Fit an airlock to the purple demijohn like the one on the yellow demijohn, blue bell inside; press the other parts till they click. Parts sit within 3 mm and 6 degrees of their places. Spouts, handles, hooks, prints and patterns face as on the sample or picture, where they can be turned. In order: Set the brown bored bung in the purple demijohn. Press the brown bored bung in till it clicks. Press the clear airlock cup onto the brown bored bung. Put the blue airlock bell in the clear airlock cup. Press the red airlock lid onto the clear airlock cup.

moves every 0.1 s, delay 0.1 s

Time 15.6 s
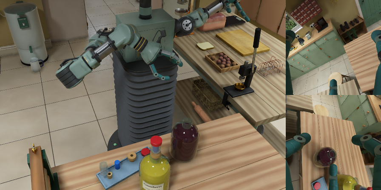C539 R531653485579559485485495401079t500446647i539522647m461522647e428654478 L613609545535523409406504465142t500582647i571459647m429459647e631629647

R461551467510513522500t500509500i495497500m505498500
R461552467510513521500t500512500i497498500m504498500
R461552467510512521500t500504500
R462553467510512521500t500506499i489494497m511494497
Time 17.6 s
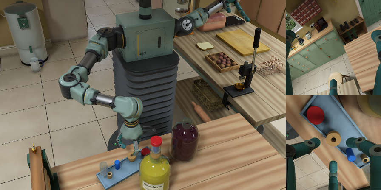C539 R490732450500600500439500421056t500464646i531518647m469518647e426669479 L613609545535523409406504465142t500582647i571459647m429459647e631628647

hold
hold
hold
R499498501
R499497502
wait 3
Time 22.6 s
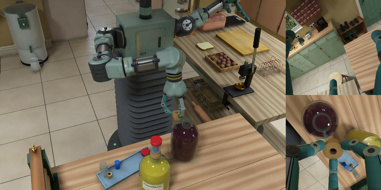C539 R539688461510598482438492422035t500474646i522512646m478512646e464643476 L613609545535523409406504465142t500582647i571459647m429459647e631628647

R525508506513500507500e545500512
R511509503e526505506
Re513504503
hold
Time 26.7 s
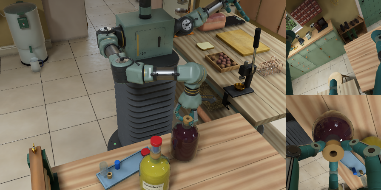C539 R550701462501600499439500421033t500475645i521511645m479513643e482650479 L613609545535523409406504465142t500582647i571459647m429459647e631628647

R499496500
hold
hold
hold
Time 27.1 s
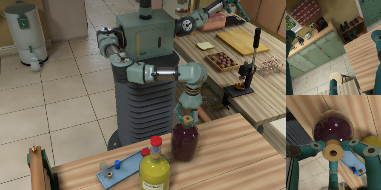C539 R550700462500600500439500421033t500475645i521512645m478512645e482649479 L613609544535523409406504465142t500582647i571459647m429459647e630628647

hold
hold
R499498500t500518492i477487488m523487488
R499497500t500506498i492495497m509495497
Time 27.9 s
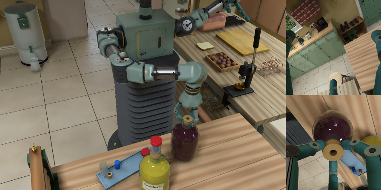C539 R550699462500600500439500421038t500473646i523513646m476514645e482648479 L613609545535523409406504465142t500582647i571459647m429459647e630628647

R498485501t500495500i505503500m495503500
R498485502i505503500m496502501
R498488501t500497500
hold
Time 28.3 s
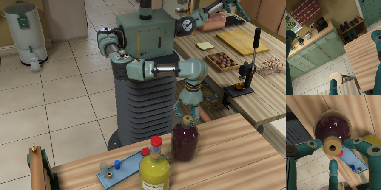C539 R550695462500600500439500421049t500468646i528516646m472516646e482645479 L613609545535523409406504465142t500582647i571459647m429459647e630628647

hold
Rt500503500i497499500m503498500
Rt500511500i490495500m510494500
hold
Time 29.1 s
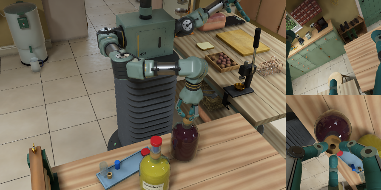C539 R550694462500600500439500421023t500481646i517510646m483510646e482644480 L613609545535523409406504465142t500582647i571459647m429459647e630628647

Rt500503501i497498501m503498501
hold
Rt500504498i494496497m507496497
Rt500514493i482489489m519489489
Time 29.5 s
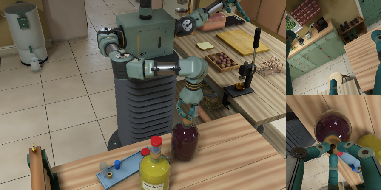C539 R550694462500600500439500421016t500484646i513508647m486508647e482644480 L613609545535523409406504465142t500582647i571459647m429459647e630628647

R499502501t500500501i501500501m499501501
R499506501t500496503
R499510501
R498512501m497502501e503513498
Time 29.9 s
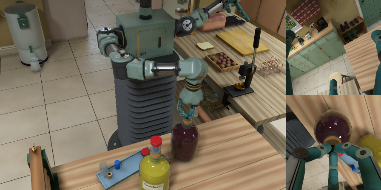C539 R550696462500600500439500421011t500486646i512506646m489507646e482645480 L613609545535523409406504465142t500582647i571459647m429459647e630628647

R498513501i501501500
R498516501
R498519501
R498521500501500501500m499500501
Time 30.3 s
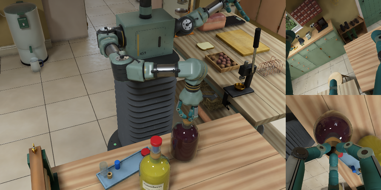C539 R551697462501600499439500421013t500486646i513507646m488508646e482647479 L613609545535523409406504465142t500582647i571459647m429459647e631628647

Rm499500501
Rt500502499i496497498m504497498
R498514500t500507498i490494496m509494496
R498508500t500508496i488493494m511492494
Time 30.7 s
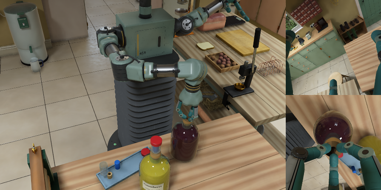C539 R551697462501600499439500421012t500487645i512508645m489508645e482647479 L613609545535523409406504465142t500582647i571459647m429459647e631628647

R496501499t500500499i497498498m502498498
R495495496t500485503i513508503m487508503
R495490497t500479504i522513504m478513504
R497488500t500477504i520512504m480512504
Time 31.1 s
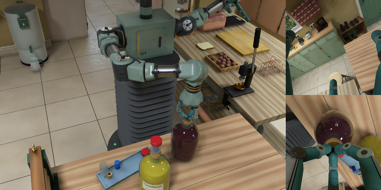C539 R551697462500600500439500421014t500484644i512507644m487508644e482647479 L614609545535523409406504465142t500582647i571459647m429459647e631628647

R498489503t500484502i515509502
R499492503t500494500i506503500
Ri502501500m498501500
Rt500502500
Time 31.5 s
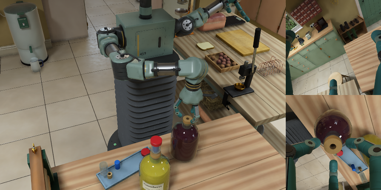C539 R550695462500600500439500421053t500465647i530517647m471517647e482645479 L613609545535523409406504465142t500582647i571459647m429459647e631628647

hold
R498499500
hold
hold
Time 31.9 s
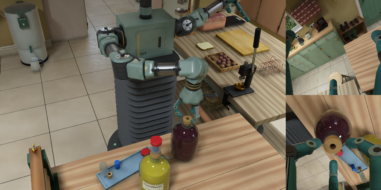C539 R550695462500600500439500421052t500466647i530517647m471517647e482645480 L613609545535523409406504465142t500582647i571459647m429459647e631628647

R498492502t500499500i501500500m499500500
R494486505
R483483512499500498500
R469485520499500496500
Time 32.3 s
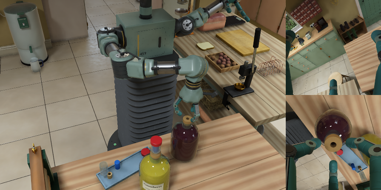C539 R550692463500600500439500421053t500466647i530517647m470517647e482644480 L613609545535523409406504465142t500582647i571459647m429459647e631628647

R456489527498501493500e443508487
R447493531497502490500e434517487
R442497532496506488500e428524490
R440500531496510487500e426527495
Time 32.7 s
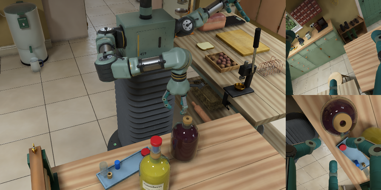C539 R537689470508600497438502421054t500465647i530517647m470517647e467645476 L613609545535523409406504465142t500582647i571459647m429459647e630628647

R439503529495514485500e423532500
R438506526495517484500
R437507521495518484500
R436509515496519485500
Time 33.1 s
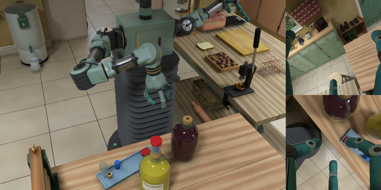C539 R519690479523597489428509431054t500465647i530517647m470517647e442654475 L613609545535523409406504465142t500582647i571459647m429459647e630629647

R435511509497520487500
R436513501498521488500
R437514493499521490500
R440515485499521491500
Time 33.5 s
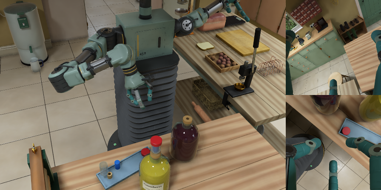C539 R499694480534592479417519448054t500465647i530517647m470517647e417663482 L613609545535523409406504465142t500582647i571459647m429459647e631629647

R444516476499521492500
R448517468498521492500
R454518462498521493500
R458518456499522495500
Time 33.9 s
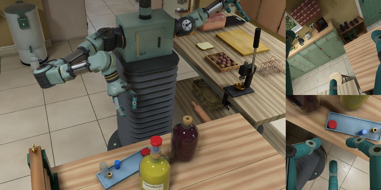C539 R482699472537588470409527468054t500465647i530517647m470517647e396668496 L613609545535523409406504465142t500582647i571459647m429459647e631629647

R464518452499522497500
R468518449499523499500
R473519447499523500500
R476519446498523501500
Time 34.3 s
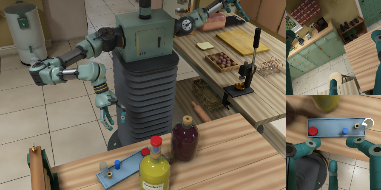C539 R471705457532587461405530490054t500465647i530517647m470517647e388670503 L613609545535523409406504465142t500582647i571459647m429459647e631628647

R479521445498522502500
R482522446498521502500
R485523448498518503500
R488524453498515504500
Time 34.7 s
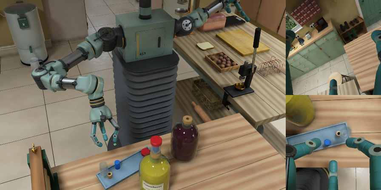C539 R464712439520587454405529512054t500465647i531517647m470517647e391673501 L613609545535523409406504465142t500582647i571459647m429459647e631628647

R492522464499510504500
R495519477499506503500
R497512488
hold
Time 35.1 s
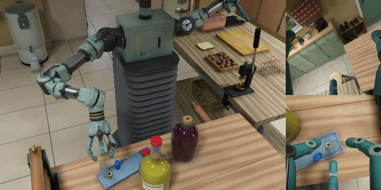C539 R461719427512587452406525523054t500465647i531517647m470517647e397677497 L613609544535523409406504465142t500582647i571459647m429459647e631628647

R499502499
hold
hold
hold
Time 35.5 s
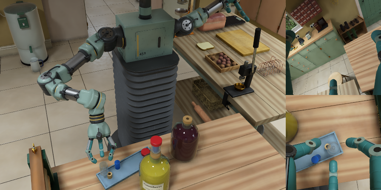C539 R461721426511587451406525523054t500465647i531517647m470517647e398678496 L613609545535523409406504465142t500582647i571459647m429459647e631629647

R499508500t500501500i499500500m501500500
R499518500t500504499i494497499m506497499
R499529500t500501500i499500500m501500500
R499535500i499500500
R499532501
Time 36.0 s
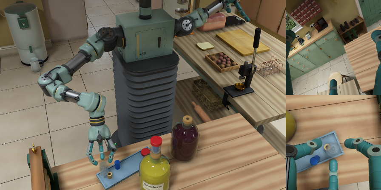C539 R461725426511587451406525523048t500468646i528516646m473516646e398680497 L613609545535523409406504465142t500582647i571459647m429459647e631628647

R499525501m499500500
R499514501
R500506501
hold
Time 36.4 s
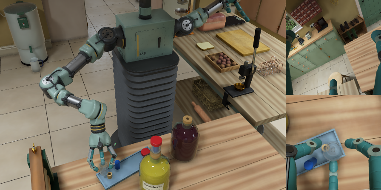C539 R461734426511587451406525523050t500467647i528517647m471516647e398684498 L613609545535523409406504465142t500582647i571459647m429459647e631628647

Rt500504500i497498500m504498500
Rt500505500i496497500
Rt500505500i496497500m504498500
Rt500505500i496497500m504498500
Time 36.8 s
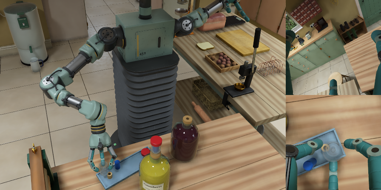C539 R461735426511587451406525523044t500470647i526515647m474515647e398685498 L613609545535523409406504465142t500582647i571459647m429459647e631628647

Rt500505500i496498500m504498500
Rt500505500i496498500m504498500
Rt500501500i499499500m501499500
Rt500504498i494496497m506496497
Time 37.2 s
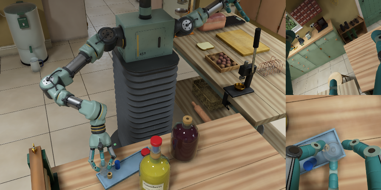C539 R461735426511587451406525523036t500475647i523513647m477514647e398685498 L613609545535523409406504465142t500582647i571459647m429459647e631628647

Rt500508496i489493495m511494495
Rt500510496i487493494m512493494
Rm511494495
Ri489492495
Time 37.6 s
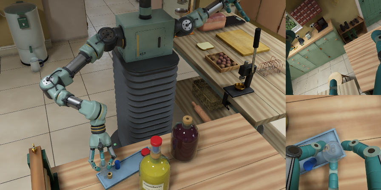C539 R461735426511587451406525523033t500476646i521513646m479512646e398685498 L613609545535523409406504465142t500582647i571459647m429459647e631628647

hold
Rm510494496
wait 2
R499490501
R500480501
R504463503
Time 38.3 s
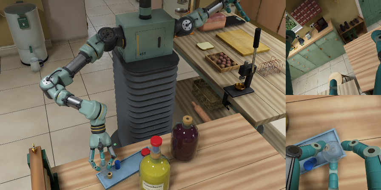C539 R461734426511587451406525523033t500476646i521513646m479512646e398684498 L613609545535523409406504465142t500582647i571459647m429459647e631628647

R511451505501500499500
R522443510502499499500
R533443515502497499500
R543446519503496499500i490491496
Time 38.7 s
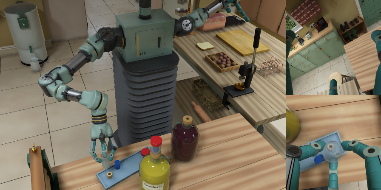C539 R465720428512587452406526523033t500476646i521513646m479512646e399679495 L613609545535523409406504465142t500582647i571459647m429459647e631628647

R549450521503496499500
R553454523503496499500
R555457524502495499500
R557460525502495500500
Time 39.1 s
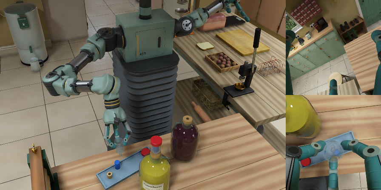C539 R480705434515588455405526519033t500476646i521512646m479512646e407672488 L613609545535523409406504465142t500582647i571459647m429459647e631628647

R558462525502495500500e545470476
R560464525502496500500e549465477
R560466525501496500500e550463481
R561468526501496500500e555467483
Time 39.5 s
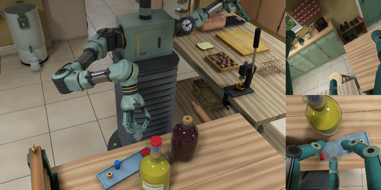C539 R499693442517589458405526515033t500476646i521512646m479512646e421663481 L613609545535523409406504465142t500582647i571459647m429459647e630629647

R561469527501496501500
R561471527501497501500
R562473527500497501500e561466494
R563476527500497501500
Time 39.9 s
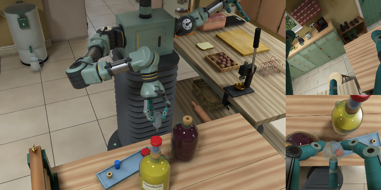C539 R518684450518590460404524512033t500476646i521512646m479512646e438653476 L613609545535523409406504465142t500582647i571459647m429459647e631628647

R563477528500497502500
R562482527
R559487526499498502500
R547497521e549487508
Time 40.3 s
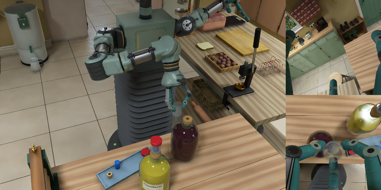C539 R539678458517590460403522509033t500476646i521512646m479512646e458643476 L613609545535523409406504465142t500582647i571459647m429459647e631628647

R533504515e533494506
R517506509
Ri490491494m510495496
R501500502
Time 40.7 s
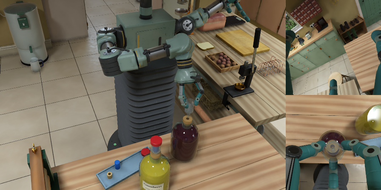C539 R550678463516590459403521508033t500476646i521512646m479512646e471640478 L613609545535523409406504465142t500582647i571459647m429459647e630628647

hold
hold
hold
R499500501
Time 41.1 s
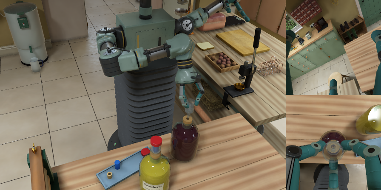C539 R550679463517590460403521508033t500476646i521511646m479512646e472640478 L613609545535523409406504465142t500582647i571459647m429459647e630628647

R498502501501500499500
R498505501
R498506501501500498500i490492495m509494496
R498506501
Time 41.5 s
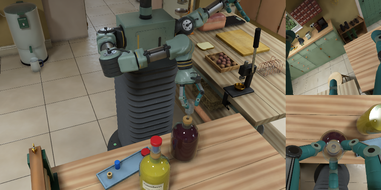C539 R550680463517590460403522508033t500476646i521511646m479512646e471640478 L613609545535523409406504465142t500582647i571459647m429459647e630628647

R498506501
R498506501
R498506501
R498506500
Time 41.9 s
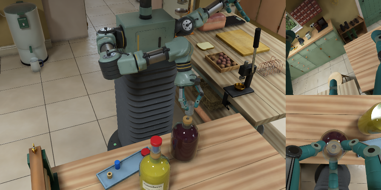C539 R550682463518590460403523508033t500475646i521511646m479512646e471643477 L613609545535523409406504465142t500582647i571459647m429459647e630628647

R498507500
R499507500
R499507501
R499506501
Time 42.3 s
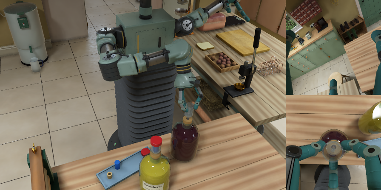C539 R550685463518590461403523508033t500475646i521511646m479512646e471644477 L613609545535523409406504465142t500582647i571459647m429459647e630628647

R499506501
R499506500
R498506500
R498505500
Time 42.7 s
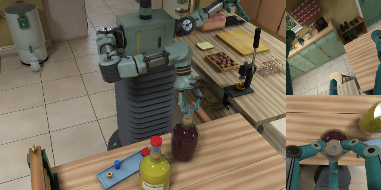C539 R550687463518590461403523508033t500475646i521511646m479512646e471646477 L613609545535523409406504465142t500582647i571459647m429459647e630628647

hold
Rt500510496m508494497
R499502500
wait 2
R499505501t500516493i482488491m516489492
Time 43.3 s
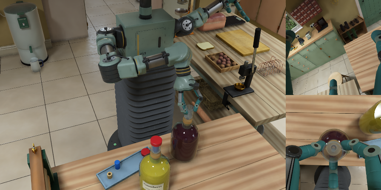C539 R550688463518590460403523508033t500476646i522511646m479512646e470646476 L613609545535523409406504465142t500582647i571459647m429459647e631628647

R499508501t500524487i472483482m526483484
R499510500t500525487i471483482
R499511500i471483482m526483484
R499512499e501502500
Re501501500
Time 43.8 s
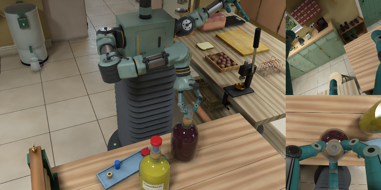C539 R550688464519590460403524508031t500476646i521511645m480512645e470647476 L613609545535523409406504465142t500582647i571459647m429459647e631628647

Rt500524488i470485482m528484483
hold
hold
hold
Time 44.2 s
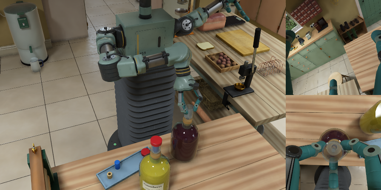C539 R550688464519590460403524508031t500476646i522510645m480512645e470646477 L613609545535523409406504465142t500582647i571459647m429459647e631628647

R499514498
R499517498
R499519498
R499520498
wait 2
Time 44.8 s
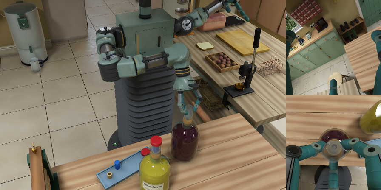C539 R550689464519590460403524508031t500476646i523510645m481511644e470646476 L613609546535523409406504465142t500582647i571459647m429459647e631628647

hold
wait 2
R499507497
R499498497
R500496497
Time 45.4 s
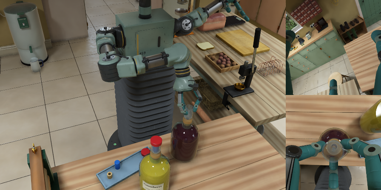C539 R550689464519590461403524508031t500476646i523509645m482511643e470646476 L613609545535523409406504465142t500582647i571459647m429459647e631628647

hold
R499497499
hold
Ri470482481
